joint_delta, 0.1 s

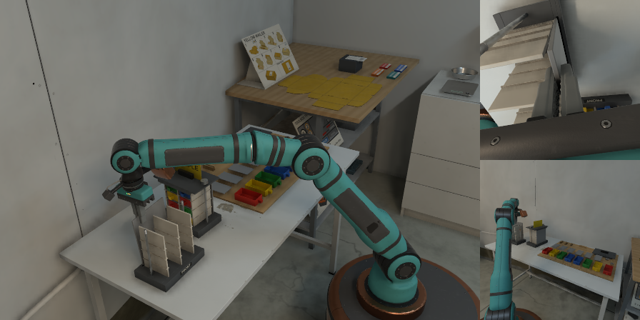R joints -21 33 55 0 95 131, 902 318 199, -6 -2 -100, 93 -36 -5, 5. Base. Camera 350 1400 1045, 18 -86 -48, -98 -20 -2

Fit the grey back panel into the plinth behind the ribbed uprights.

R501499502499500499496 B500500500
